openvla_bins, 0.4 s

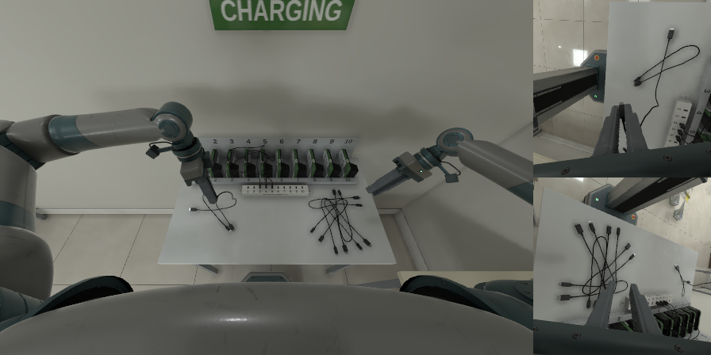R 397 50 668, -55 58 60, -83 -31 -46, 28. L -174 64 576, 13 73 67, -24 -63 74, 11. Base. Head 0 56. Camera 804, 0 -56 -83

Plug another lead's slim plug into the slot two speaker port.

128 128 128 128 128 128 55 124 81 67 151 176 110 3 128 128 128 128 128
